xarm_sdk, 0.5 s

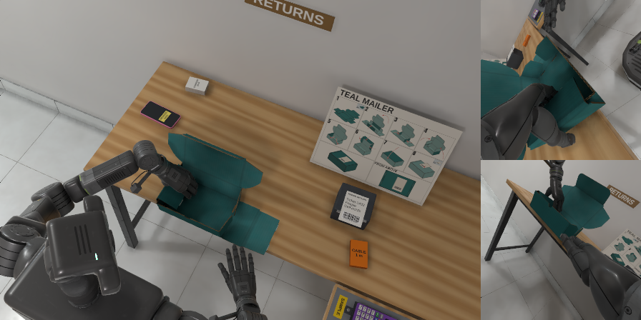R 300 -214 792, 29 23 -93, 77 52 37, 29, tips 56 104 74, 27 144 96, 4 153 102, -18 145 97, -40 123 85. L 488 93 831, 23 13 -96, -2 99 13, 75, tips 15 -1 124, 21 -92 125, 4 -92 125, -13 -92 122, -27 -92 108. Base. Camera -139 -363 2257, 49 19 -85, 43 -90 5
right.set_servo_cartesian([299.8, -214.3, 791.8, 158.3, -1.7, 124.4])
right.set_gripper_position(261)
right.move_thumb(56.0, 104.0, 74.2)
right.move_index(26.8, 143.7, 96.5)
right.move_middle(4.4, 153.2, 102.2)
right.move_ring(-18.0, 145.2, 97.1)
right.move_little(-40.1, 122.9, 85.1)
left.set_servo_cartesian([488.1, 93.2, 831.4, 172.4, 13.4, 179.2])
left.set_gripper_position(667)
left.move_thumb(14.8, -1.5, 124.3)
left.move_index(21.1, -91.8, 125.2)
left.move_middle(4.3, -91.9, 125.4)
left.move_ring(-12.5, -92.3, 122.1)
left.move_little(-26.9, -92.1, 108.1)
base.move(0.0, 0.0, 0.0)

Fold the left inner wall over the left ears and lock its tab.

right.set_servo_cartesian([289.0, -210.6, 758.3, 163.8, -0.1, 108.9])
right.set_gripper_position(265)
right.move_thumb(55.4, 104.1, 75.2)
right.move_index(26.9, 143.8, 96.3)
right.move_middle(4.4, 153.3, 102.0)
right.move_ring(-18.1, 145.2, 97.1)
right.move_little(-40.2, 123.0, 85.1)
left.set_servo_cartesian([486.0, 96.0, 821.4, 170.6, 11.5, 178.8])
left.set_gripper_position(666)
left.move_thumb(14.8, -1.6, 124.4)
left.move_index(21.2, -92.4, 125.6)
left.move_middle(4.3, -91.4, 125.7)
left.move_ring(-12.6, -92.2, 122.2)
left.move_little(-28.0, -95.0, 107.1)
base.move(-0.1, -0.1, 0.0)
